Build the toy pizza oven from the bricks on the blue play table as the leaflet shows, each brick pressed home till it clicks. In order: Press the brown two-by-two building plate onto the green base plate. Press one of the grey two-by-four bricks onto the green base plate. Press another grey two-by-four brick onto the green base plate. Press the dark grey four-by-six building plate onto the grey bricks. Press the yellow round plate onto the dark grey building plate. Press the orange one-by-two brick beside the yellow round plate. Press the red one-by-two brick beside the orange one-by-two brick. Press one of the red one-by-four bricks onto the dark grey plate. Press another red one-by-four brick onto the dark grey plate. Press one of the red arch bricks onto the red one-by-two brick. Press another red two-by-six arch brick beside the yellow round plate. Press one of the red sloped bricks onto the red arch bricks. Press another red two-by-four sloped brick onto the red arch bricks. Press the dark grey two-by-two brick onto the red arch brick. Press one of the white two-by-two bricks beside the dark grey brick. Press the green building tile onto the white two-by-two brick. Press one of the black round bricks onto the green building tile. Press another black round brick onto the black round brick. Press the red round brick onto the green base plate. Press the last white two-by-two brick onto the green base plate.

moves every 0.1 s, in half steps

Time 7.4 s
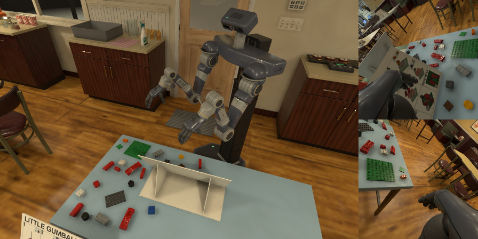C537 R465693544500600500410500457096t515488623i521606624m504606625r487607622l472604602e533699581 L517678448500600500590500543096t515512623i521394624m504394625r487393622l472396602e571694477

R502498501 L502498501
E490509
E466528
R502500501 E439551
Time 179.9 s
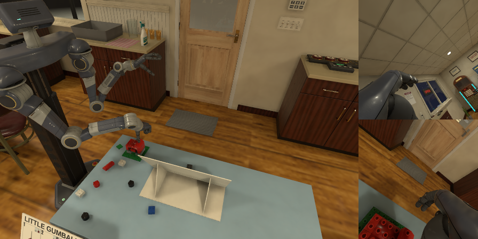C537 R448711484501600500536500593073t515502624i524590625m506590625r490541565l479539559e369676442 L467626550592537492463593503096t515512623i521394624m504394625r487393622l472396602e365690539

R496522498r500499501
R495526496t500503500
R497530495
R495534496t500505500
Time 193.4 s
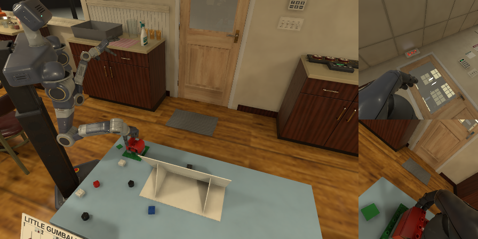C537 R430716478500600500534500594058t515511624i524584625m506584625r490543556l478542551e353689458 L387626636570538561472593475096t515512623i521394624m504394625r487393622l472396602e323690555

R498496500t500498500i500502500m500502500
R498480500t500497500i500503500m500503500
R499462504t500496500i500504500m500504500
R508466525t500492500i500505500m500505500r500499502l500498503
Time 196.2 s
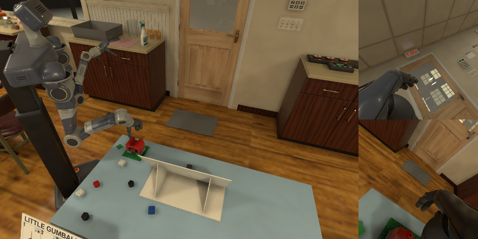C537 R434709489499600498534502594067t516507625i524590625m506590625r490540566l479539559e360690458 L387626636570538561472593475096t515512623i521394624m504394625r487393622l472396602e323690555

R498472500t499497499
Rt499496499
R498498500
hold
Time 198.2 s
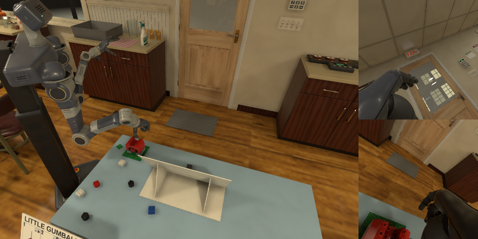C537 R447704482500600500551500586041t516509617i515586621m506543575r490540566l479539559e371690461 L387626636570538561472593475096t515512623i521394624m504394625r487393622l472396602e323690555

R577522456500538500500t501512489i501489487
R575522455499538498500t501512495i501490492
R575520457499536498500i501490498
R577522458499536498500t500503499i500495499
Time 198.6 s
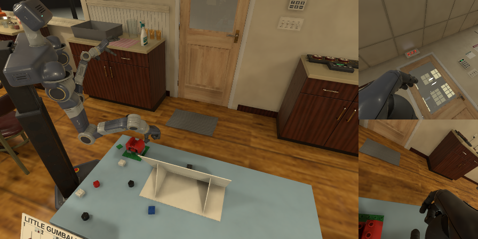C537 R464709472499600500573500569020t517523607i517572608m506543575r490540566l479539559e379689462 L387626636570537561472593475096t515512623i521394624m504394625r487393622l472396602e323690555

R577522458499538498500i501495500
R577522458500538498500i501497500
R577522458500538498500i500497500
R577522456498538500500t501503500
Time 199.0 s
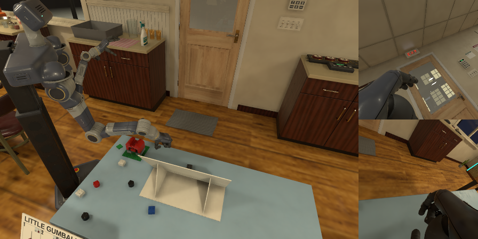C537 R484715462499600501591501542017t517523606i517567608m506543575r490540566l479539559e389687463 L387626636570537561472593475096t515512623i521394624m504394625r487393622l472396602e323690555

R577522456498536500500t500501500i500498499
R577522458499536498500t500508498i501492497m500500498r500501498l500501498
R574522459499538498500t500501500i500498500m500500499r499500500l501500500
R575520457499538498500t501507498i501494498m500500498r500500498l500500499
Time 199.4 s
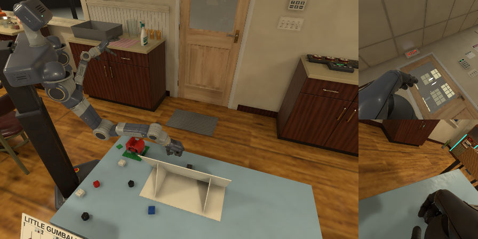C537 R501720453499600501599501515010t517528606i518563607m506543573r490540565l479539559e400682463 L387626636570537561472593475096t515512623i521394624m504394625r487393622l472396602e323690555

R577522458499538498500t500499501i499504502m500500501r500500501l500500501
R574524459499536498500t500499501l500500501
R565528465499532498500
R553530470499528498500
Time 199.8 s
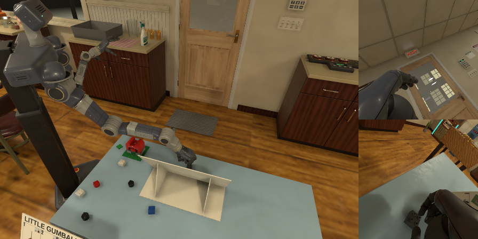C537 R516726444499600501599501490012t517528606i517566608m506543574r490540566l479539560e414673462 L387626636570537561472593475096t515512623i521394624m504394625r487393622l472396602e323690555

R532528481499520498500
R512524493499512498500
R502516499
hold
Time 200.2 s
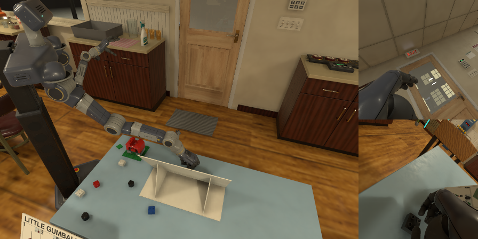C537 R520731442500600500598500482012t517528606i517566608m506543574r490540566l479539560e418669460 L387626636570537561472593475096t515512623i521394624m504394625r487393622l472396602e323690555

hold
hold
R498504500
R498512500
R498514500
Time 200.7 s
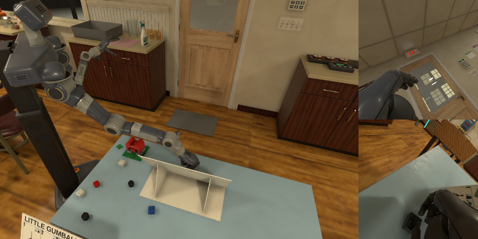C537 R520732442500600500598500482012t517528606i517566608m506543574r490540566l479539560e418669460 L387626636569537561472593475096t515512623i521394624m504394625r487393622l472396602e323690555

R498510501
R498504500
hold
hold
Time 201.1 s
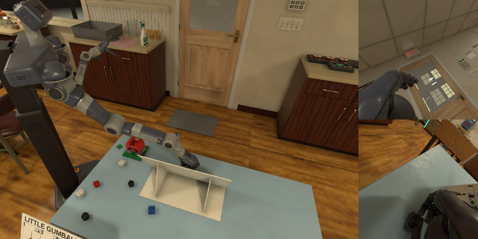C537 R520734442500600500598500482012t517528606i517566608m506543574r490540566l479539560e419669460 L387626636570537561472593475096t515512623i521394624m504394625r487393622l472396602e323690555

R498498501t500504500i500495500
Rt501505500i501495500
Rt500503500i500497500
Rt501503498i501497498l500500499
